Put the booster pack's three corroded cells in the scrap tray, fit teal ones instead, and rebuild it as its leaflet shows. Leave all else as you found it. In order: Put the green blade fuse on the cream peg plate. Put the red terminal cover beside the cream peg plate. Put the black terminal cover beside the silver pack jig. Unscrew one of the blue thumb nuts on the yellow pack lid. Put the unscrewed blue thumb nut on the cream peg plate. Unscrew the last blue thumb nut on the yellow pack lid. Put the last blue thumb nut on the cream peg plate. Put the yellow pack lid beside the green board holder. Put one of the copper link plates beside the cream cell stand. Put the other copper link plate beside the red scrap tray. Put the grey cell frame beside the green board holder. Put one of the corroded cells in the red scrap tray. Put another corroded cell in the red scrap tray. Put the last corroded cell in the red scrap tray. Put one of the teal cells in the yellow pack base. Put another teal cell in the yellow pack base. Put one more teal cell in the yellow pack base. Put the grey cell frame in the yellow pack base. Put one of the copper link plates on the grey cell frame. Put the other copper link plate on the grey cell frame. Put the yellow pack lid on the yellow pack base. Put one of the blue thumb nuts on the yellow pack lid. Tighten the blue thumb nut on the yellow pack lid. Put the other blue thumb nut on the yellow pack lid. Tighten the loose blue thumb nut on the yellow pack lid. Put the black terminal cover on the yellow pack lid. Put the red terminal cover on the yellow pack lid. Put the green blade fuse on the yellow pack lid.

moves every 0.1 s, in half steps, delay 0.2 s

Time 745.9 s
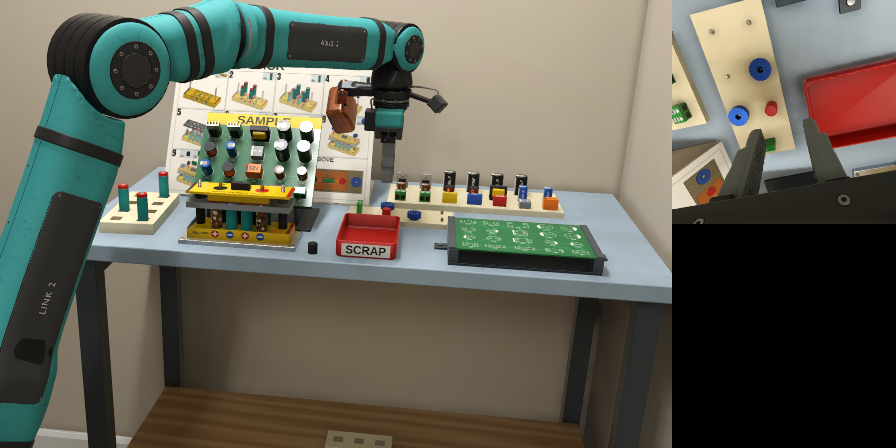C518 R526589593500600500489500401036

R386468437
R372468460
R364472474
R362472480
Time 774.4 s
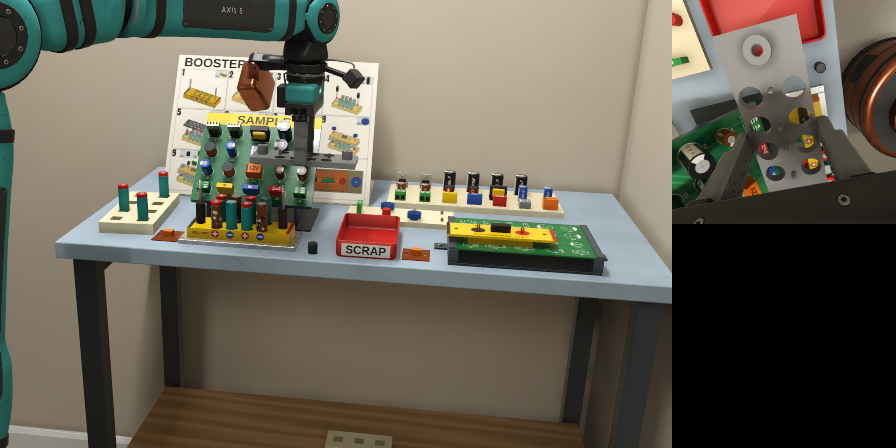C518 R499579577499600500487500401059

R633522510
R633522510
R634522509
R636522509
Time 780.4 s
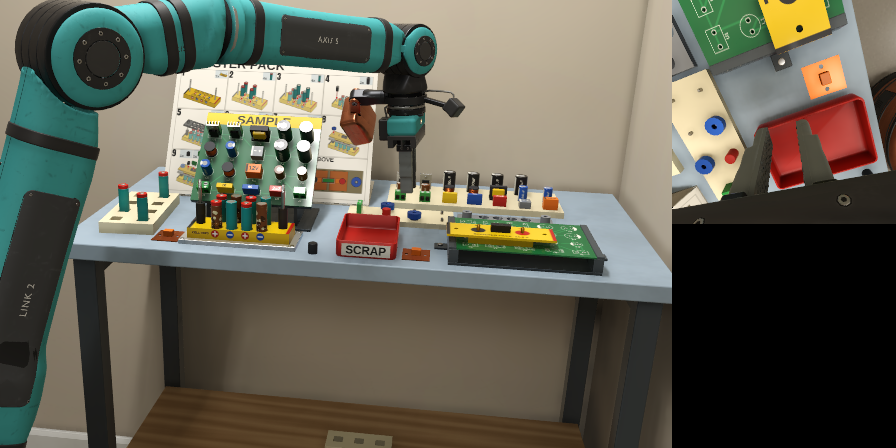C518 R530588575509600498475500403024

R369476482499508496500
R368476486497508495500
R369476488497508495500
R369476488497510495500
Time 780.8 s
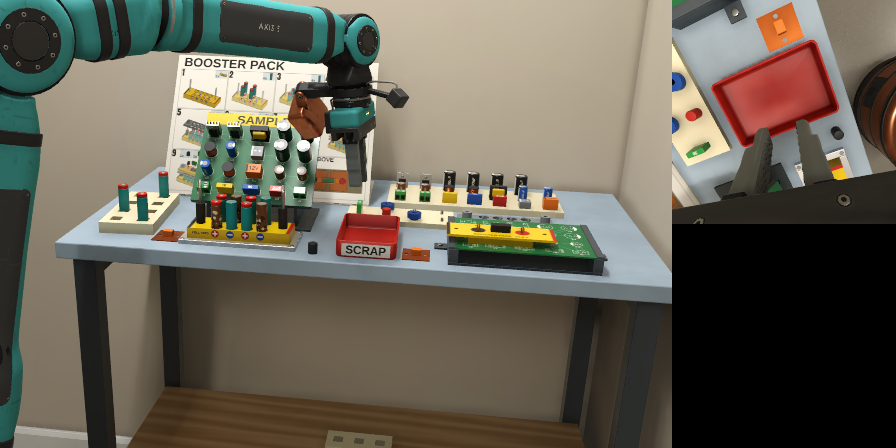C518 R508585572512599497470500405024

R369478488499510496500
R374484488499508496500
R396510490499506497500
R425536493
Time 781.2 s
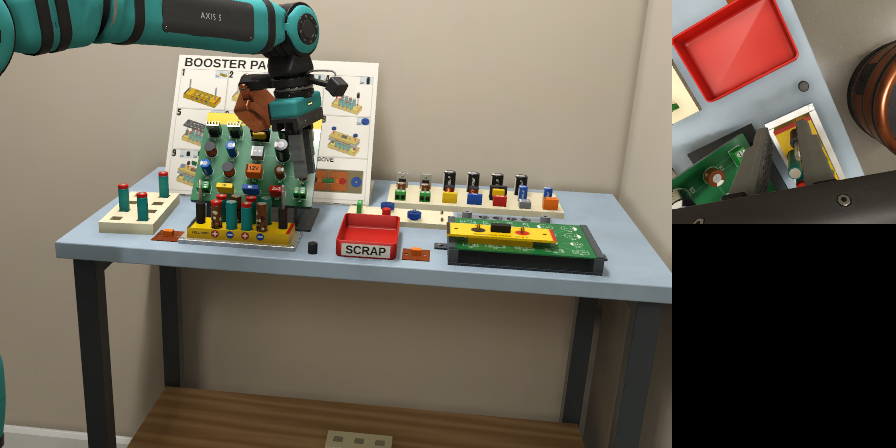C518 R486581570515599494464500407024

R459552498
R480548498
R495530496
R499512497
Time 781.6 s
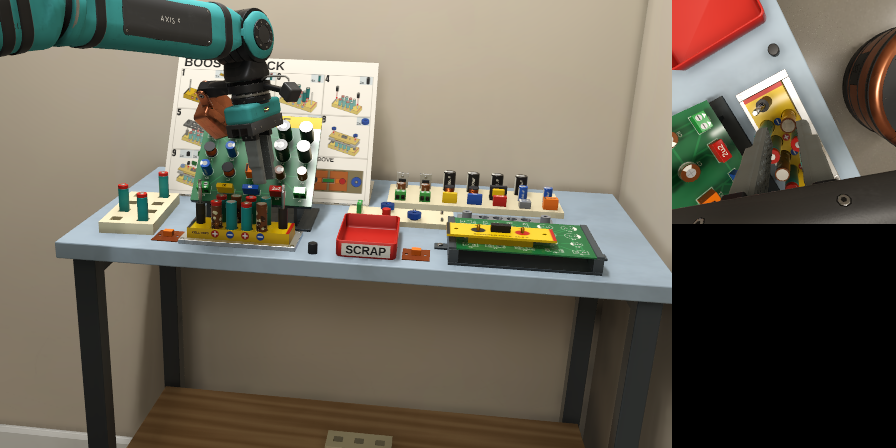C518 R474587569516598493463500407024

hold
hold
R499506497
R499514497500502500500
R499526497
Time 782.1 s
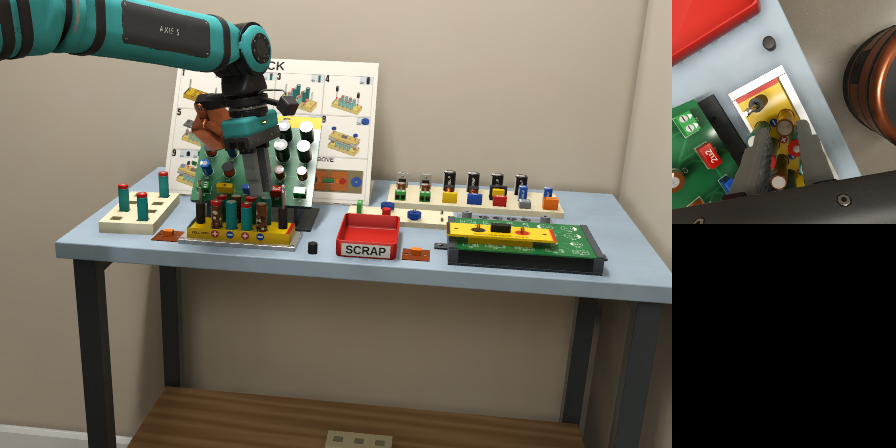C518 R473590569516598493463500407024

R501530498
R501530498
R499524497
R499514497
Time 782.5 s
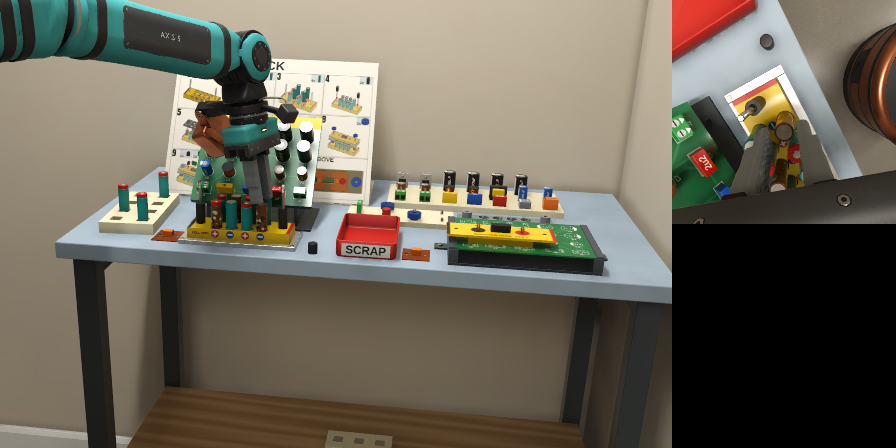C518 R474596569516598493462500408024

hold
R498500499
hold
R498498499501500498497
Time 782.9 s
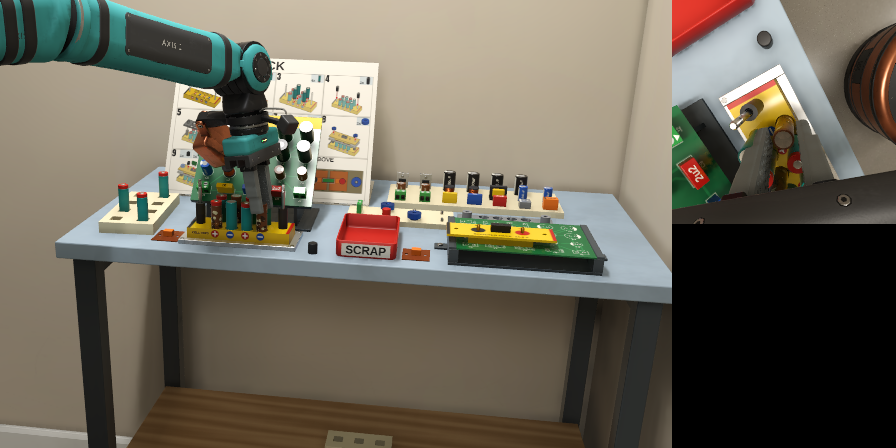C518 R474598568516598493462500408024

R499496497501500498496
R499496497
R499496497500500500497
R498498499
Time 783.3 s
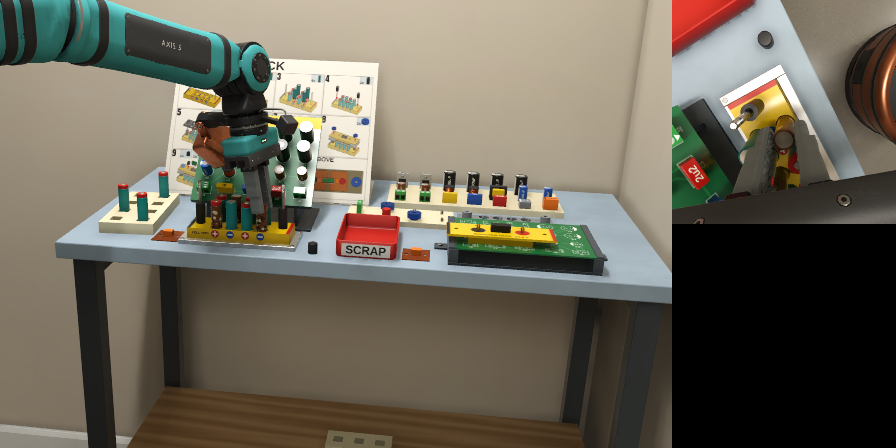C518 R474598568517598493462500408020

R498498499500500500497
hold
hold
R499498497502500501496
R499498497502500501508
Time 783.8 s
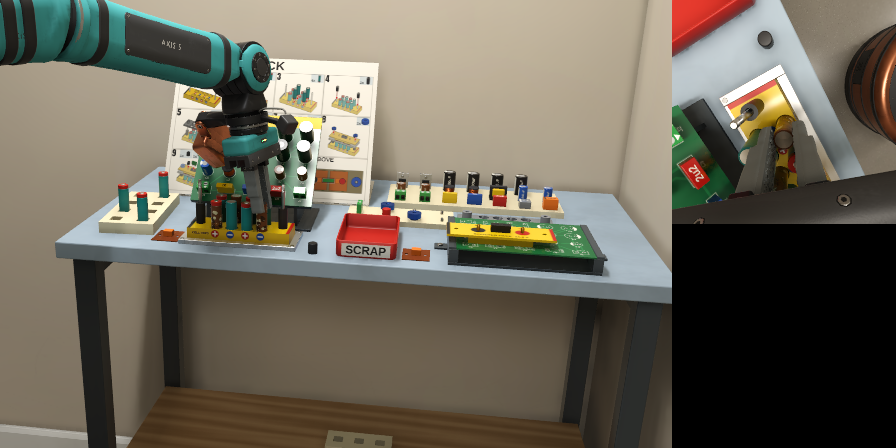C518 R474598569517598493462500408017

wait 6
R499500497
hold
hold
R499484497
R499466497
R499430497
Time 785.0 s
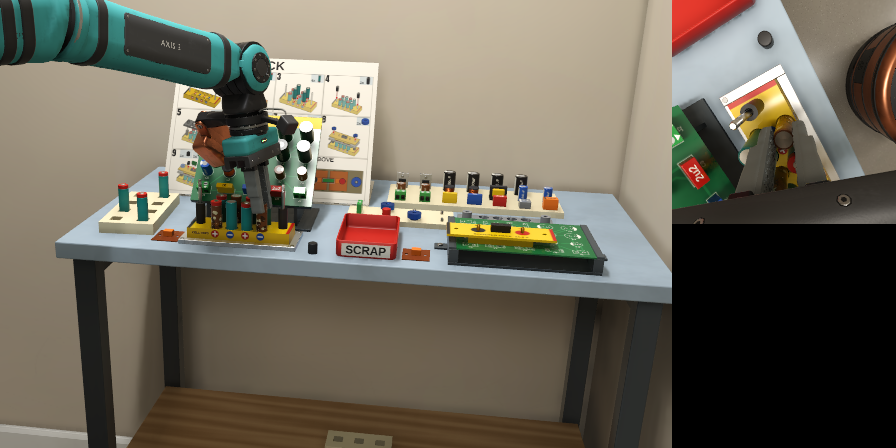C518 R474597568516598494462501408017

R504408493501498504500
R518418470506494514500
R537450449510490528500
R551486437513488538500
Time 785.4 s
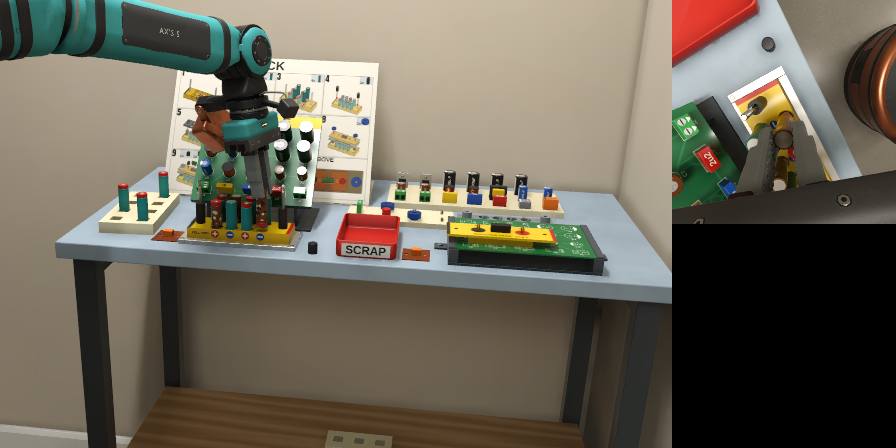C518 R475585567514599495463500407017

R562506442514488542500
R571516461514488542500
R579516481512486542500
R585516502512486542500
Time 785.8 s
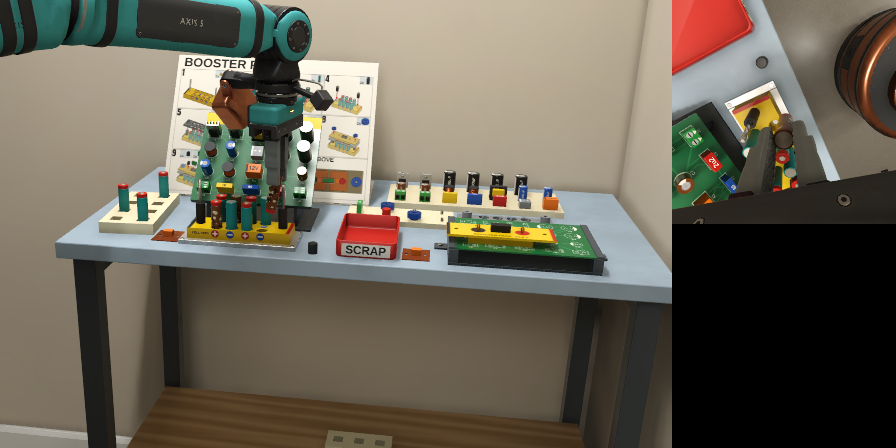C518 R483584559493600502469500405017

R591516512511486543500
R591516518511486543500
R591514518510486543500
R591512518507486544500
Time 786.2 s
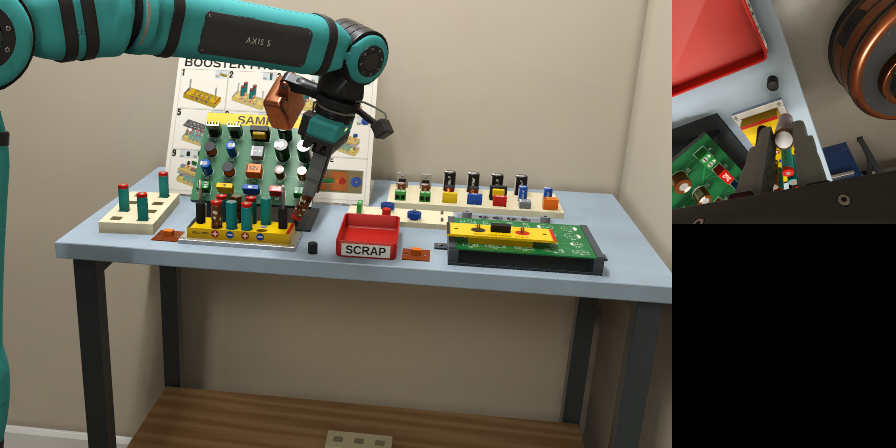C518 R500587559464593508478500402017

R589516517508486542500
R573536515505488537500
R553556510504492526500
R528560505502496515500
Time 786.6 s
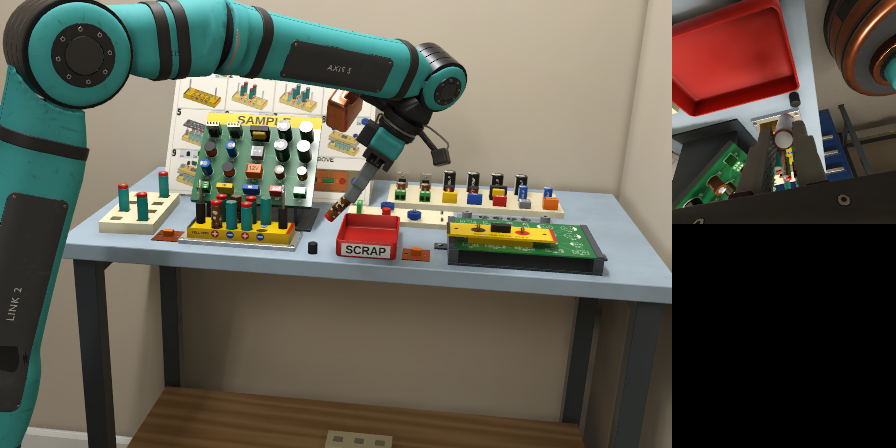C518 R514590562444582509485501401017

R511552499
R501530498
hold
R498500499
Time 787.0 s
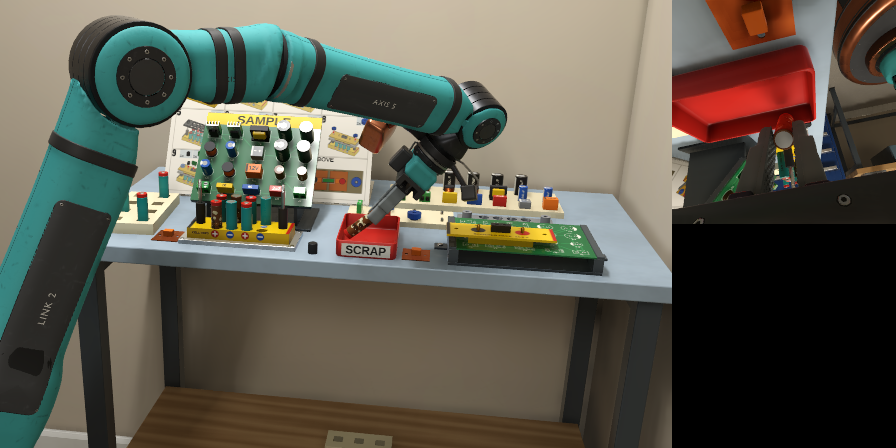C518 R520600563436576508488500401017

hold
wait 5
R498500499
R500504500
R504510501
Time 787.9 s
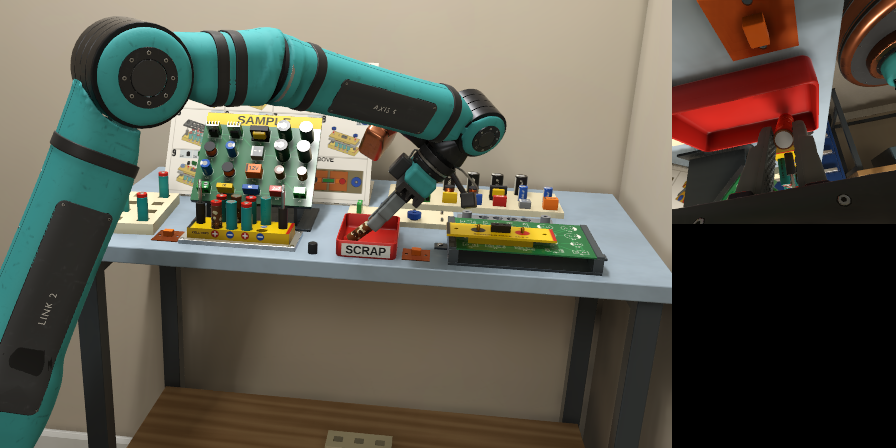C518 R520601563436577508488500401017

R509514499
R509518497
R509522497
R505524497500500500508
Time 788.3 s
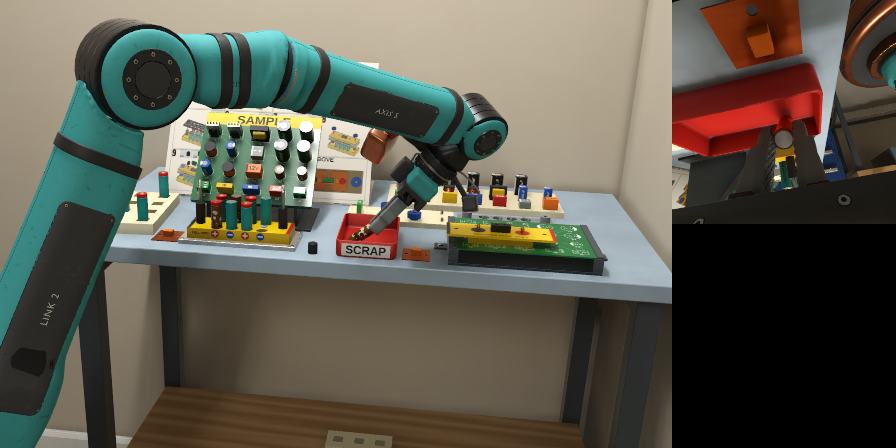C518 R521603563436576508488500401017

R503524499
R501522498
R498520499
hold
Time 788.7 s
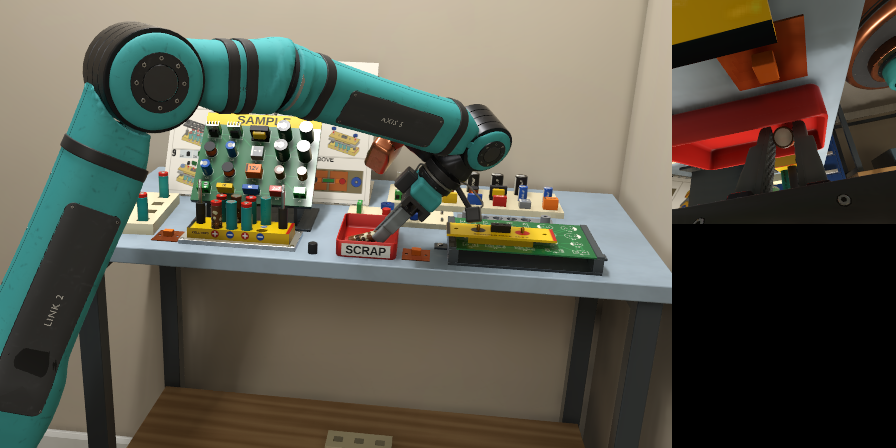C518 R522608563436576508488500401018

R496506499501500498510
R499498497501500498508
R499496497
hold
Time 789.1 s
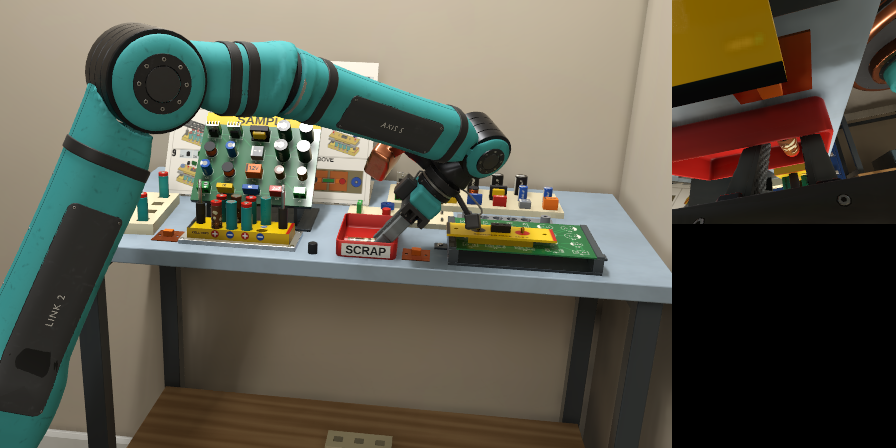C518 R522610563436576508488500401026

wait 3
R498482499
R496466499
R487438500499500496500
R474422502497498489500
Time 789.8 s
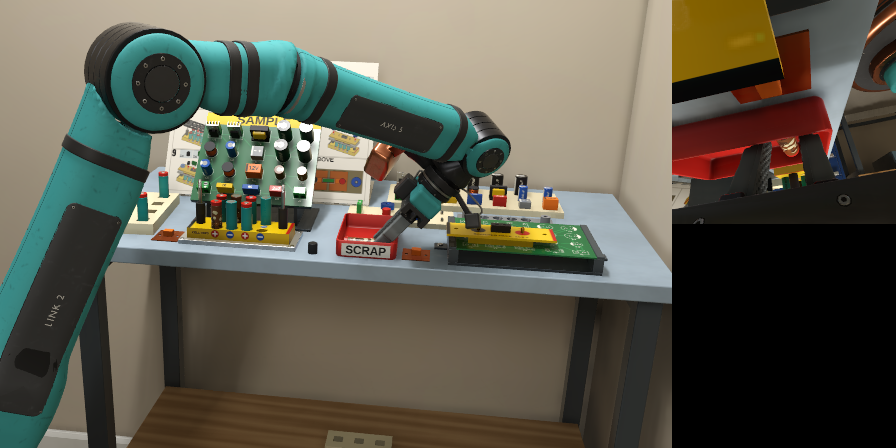C518 R522608563436577508488500401026

R449424509497494476500
R428440515496490465500
R414456519496490459500
R410464520497490455500
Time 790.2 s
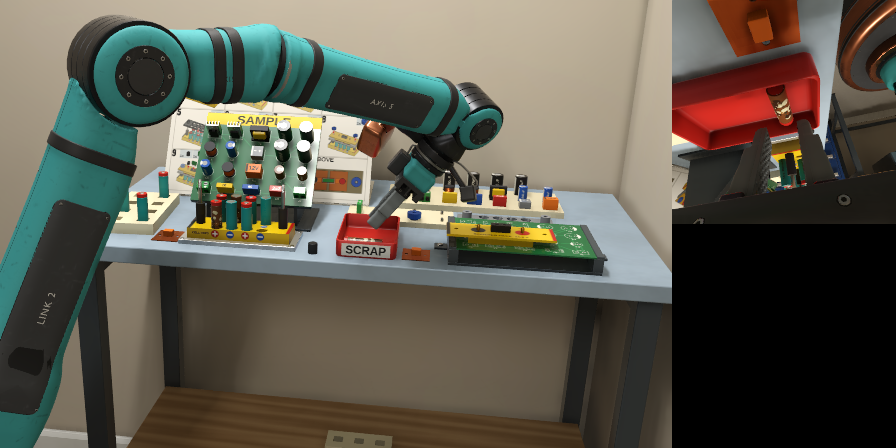C518 R515596565445583505490500400026

R412466520499490456500
R410466520499488456497
R411464522499488456500
R411464522499488456500
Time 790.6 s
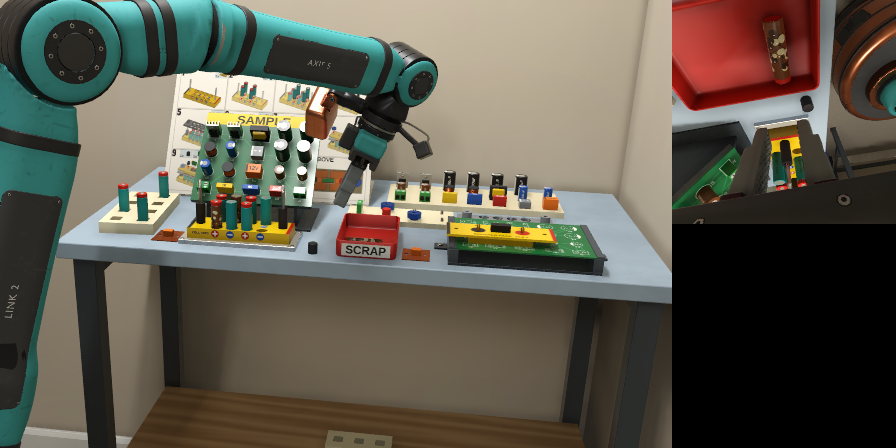C518 R502591568465594501496500400023

R411462522501490456500
R412462520501490456500
R411460522503490457500
R411460522504488455500
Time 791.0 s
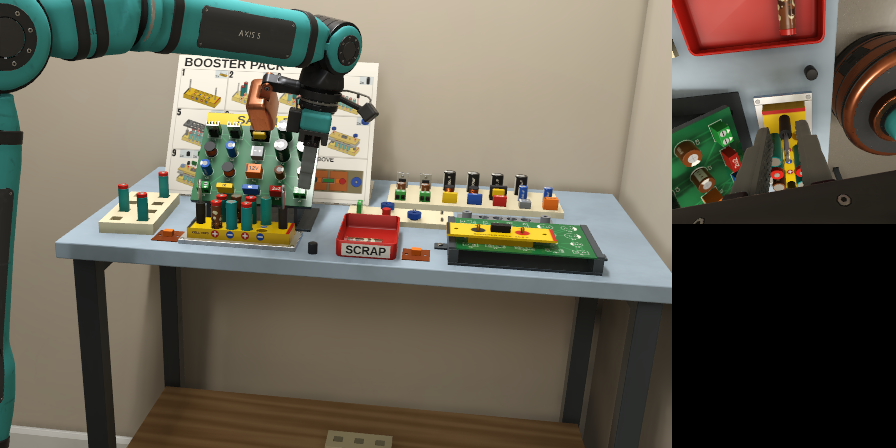C518 R487585572491600499503500400023

R411462524506488456500
R413464523505490458500
R423488520505492464500
R436518516503492470500
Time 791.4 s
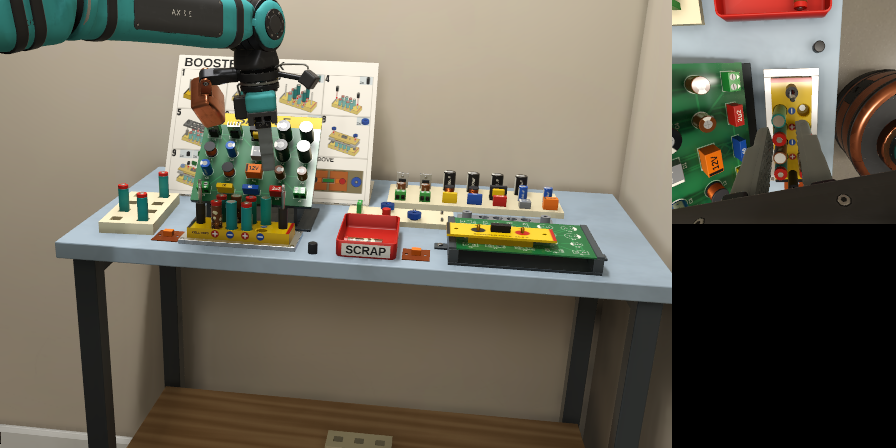C518 R470578577521598502510500400023

R461556511
R480576504
R496580501
R499570497502500501500
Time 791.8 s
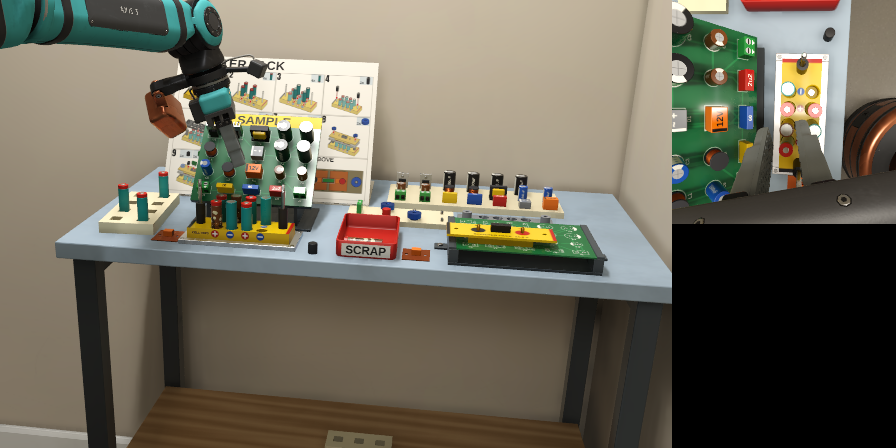C518 R462585579534594504513500401023

R501552498
R499540497
R499524497
hold
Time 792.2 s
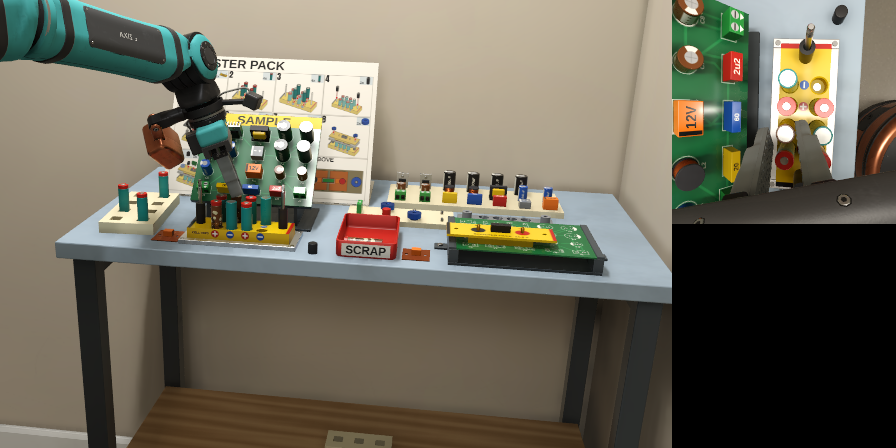C518 R462595579534594505513500401023

hold
hold
R501496498500500500497
R501496498500500500496
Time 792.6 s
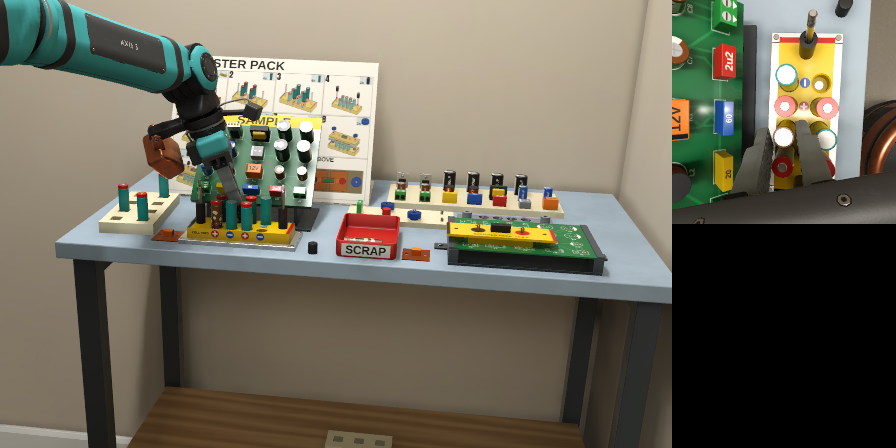C518 R462598579534594505513500401023

hold
R498498499500500500497
hold
hold
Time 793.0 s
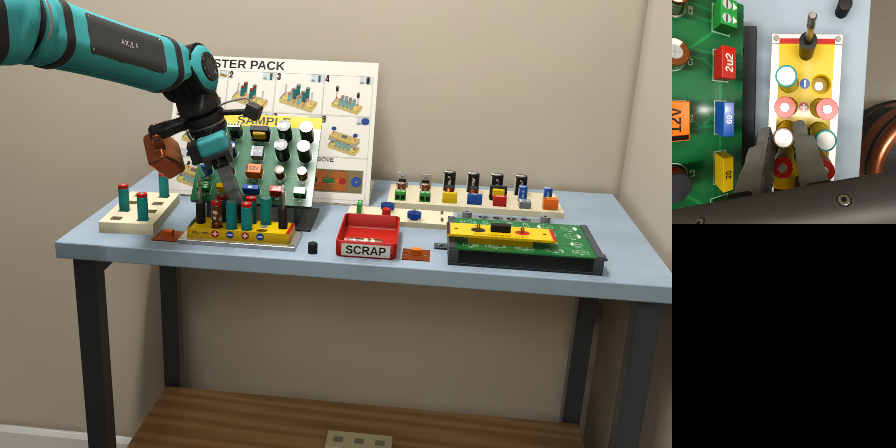C518 R462597579534594505513500401017

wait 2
R499484497
R499466497
R499432497
R499406497
R499384497
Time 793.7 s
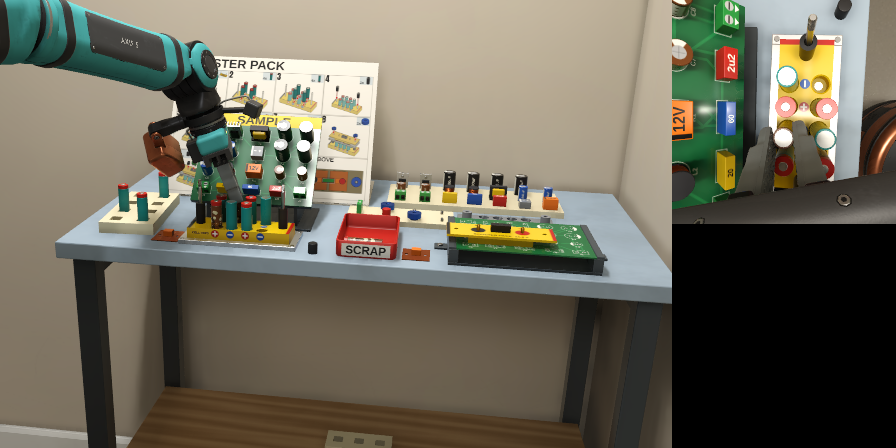C518 R462594579534594505513500401017

R503378497
R523390495500502508500
R547416492498506520500
R574458490497510530500
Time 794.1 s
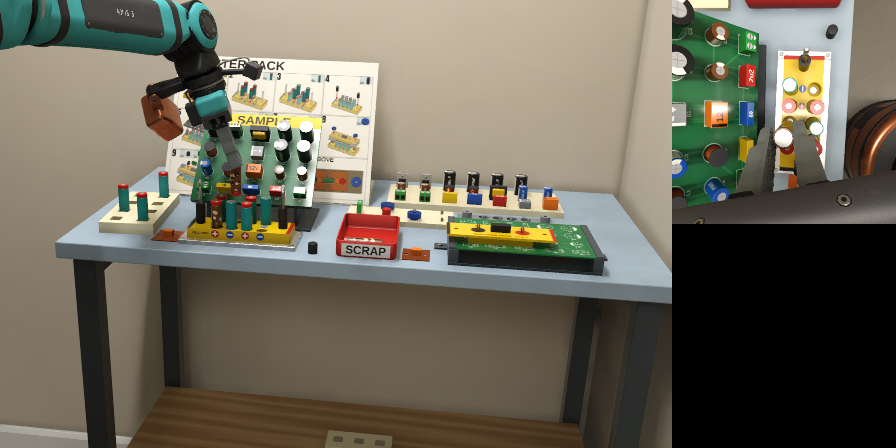C518 R462576579533594505514500401017

R592494487496512539500
R599516485496512541500
R602522484497512543500
R601522486497514543500
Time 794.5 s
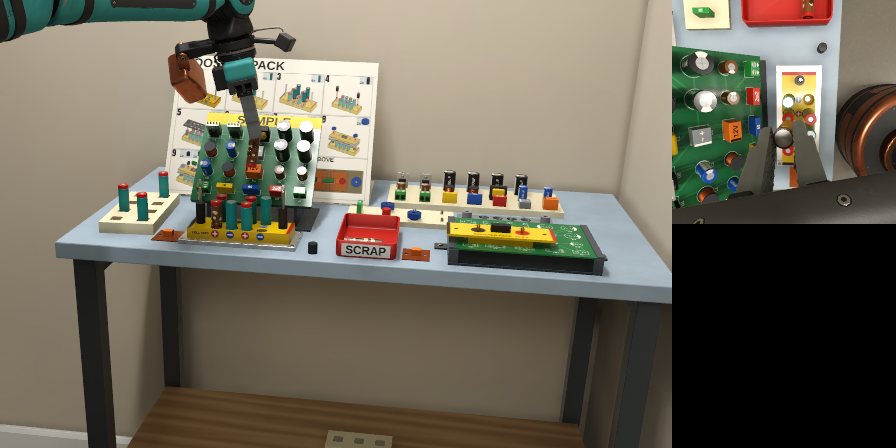C518 R475569577516599502508501400017

R603522486499514544500
R603520486499514544500
R601520486501512542500
R600518488501512542500
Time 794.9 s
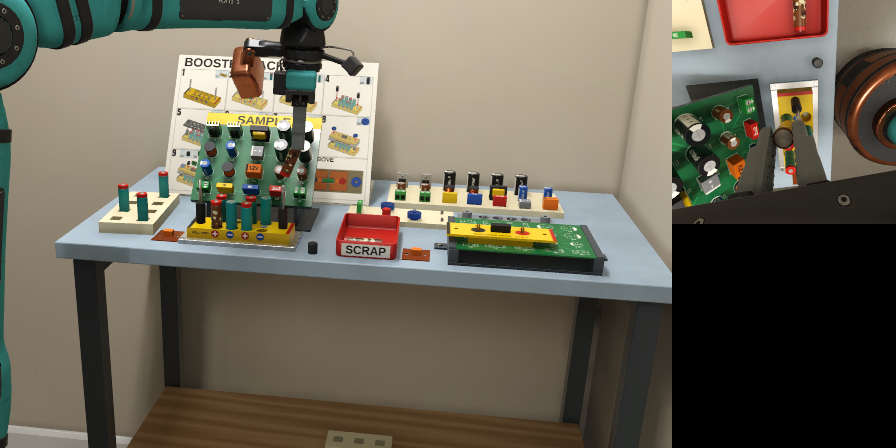C518 R495573575486599500499500400017

R600518488503512543500
R598524489504512541500
R589534490503512537500
R561554492502508526500
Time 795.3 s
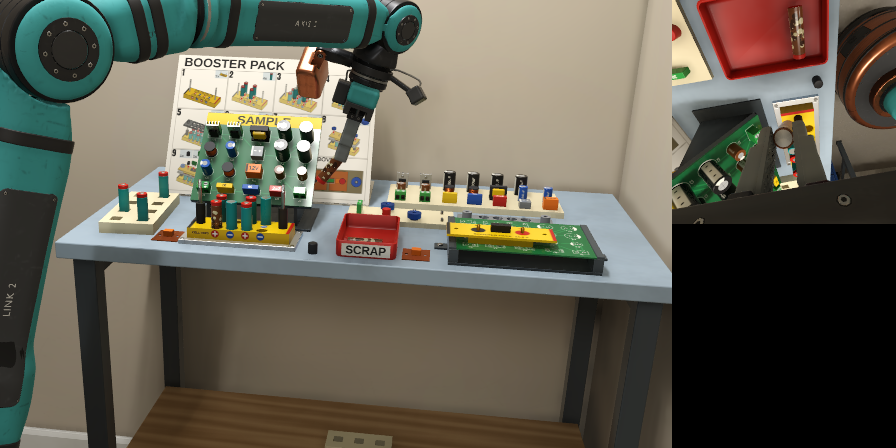C518 R512577573461592504492501400017

R535574496502506515500
R511588497500502506500
R501588498
R499576497
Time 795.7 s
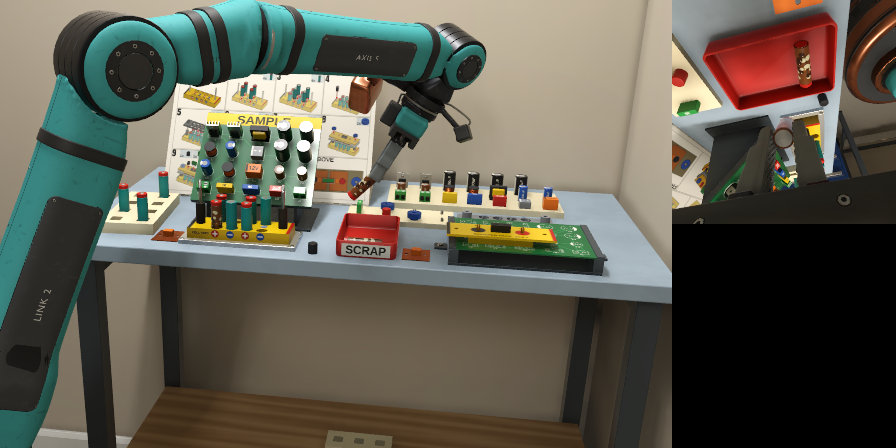C518 R521587573450587507488500401017

R499556497
R499530497
hold
hold
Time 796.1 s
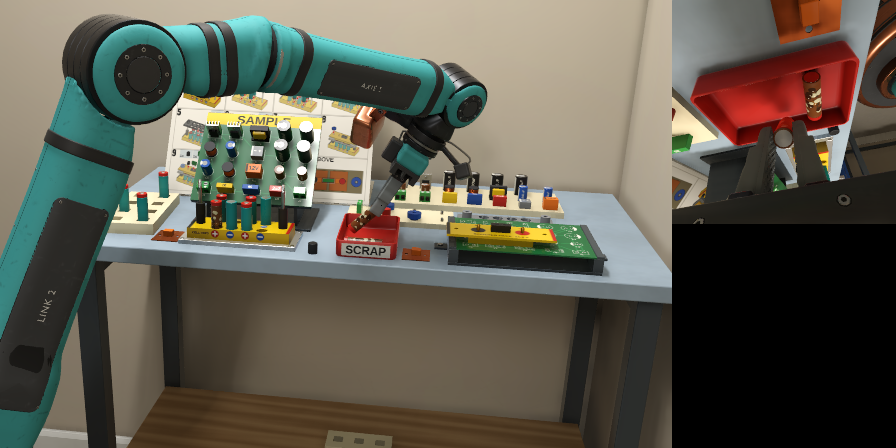C518 R521600573450586506488500401017

hold
R497500501
R499506502
R504512501
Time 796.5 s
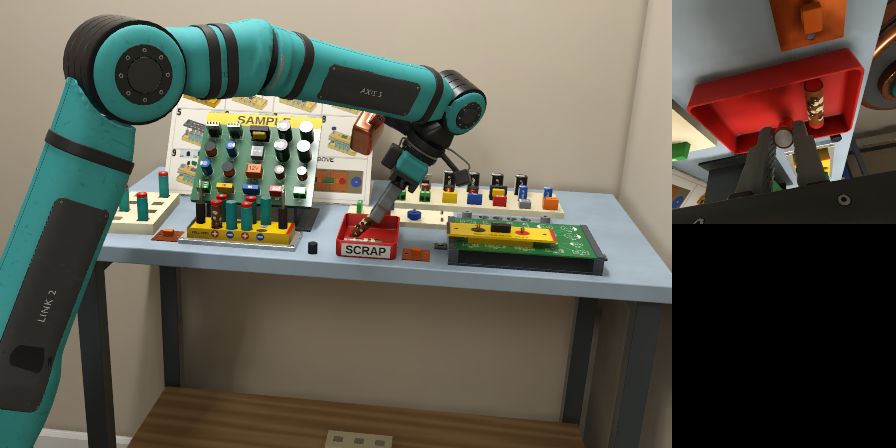C518 R521601573450587506488500401017

R507514498
R509520497
R508522496
R505524497
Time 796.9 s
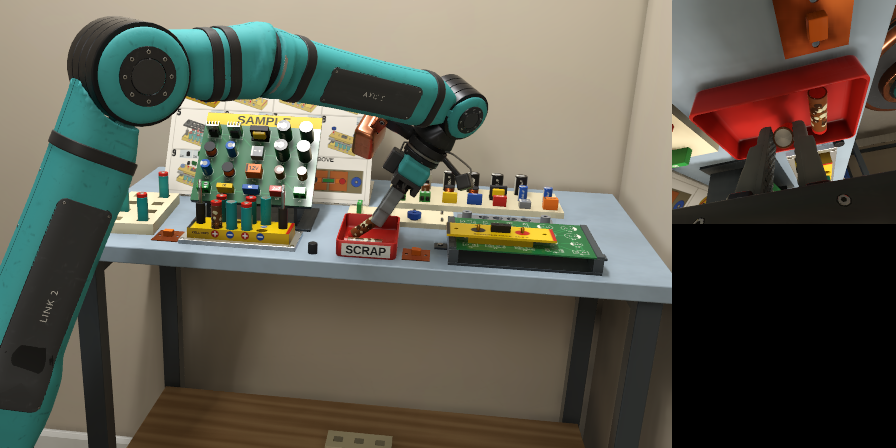C518 R522603573450586506488500401018

R503524499
R501524498
R499522497
hold
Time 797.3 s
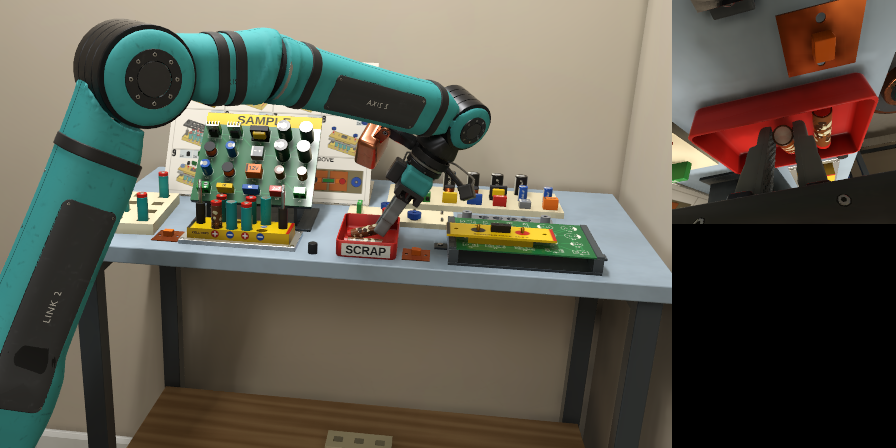C518 R524608573450586506488500401018

R498506499501500498508
hold
R498498499
hold
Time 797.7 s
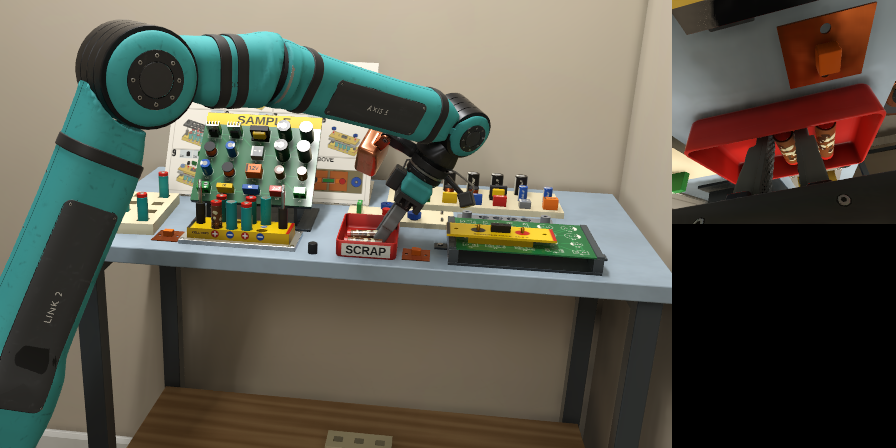C518 R524610573450587506488500401026

R499496497500500500500
R498496499
hold
hold
hold
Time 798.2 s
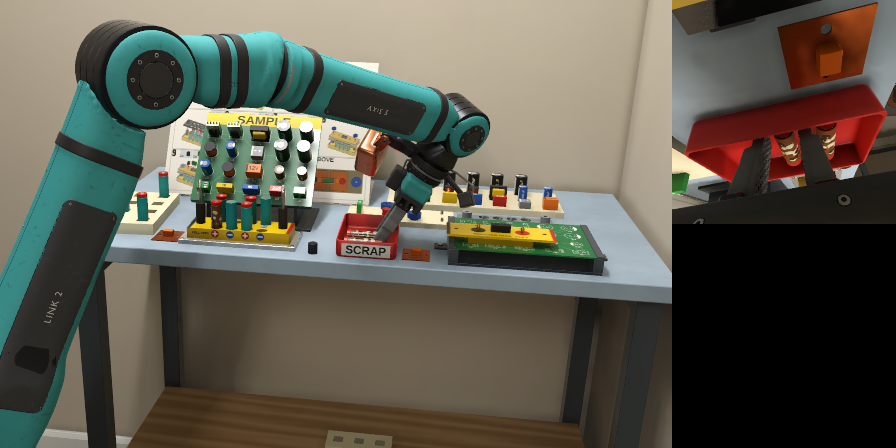C518 R523610573450587506488500401026

R499482497
R497464497
R490432497499500496500
R476412497499500491500
R444414497498500480500
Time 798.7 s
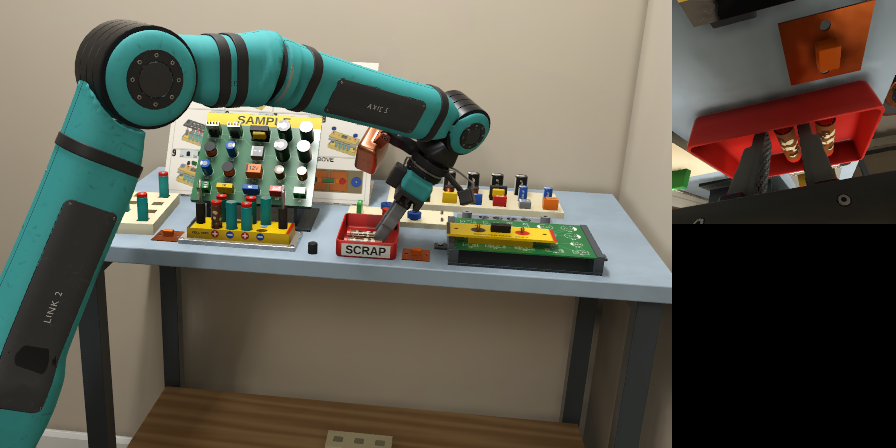C518 R523605573451587506488500401026

R413430498496500472500
R390450497495500463500
R382456496494500458500
R380460496495500456500
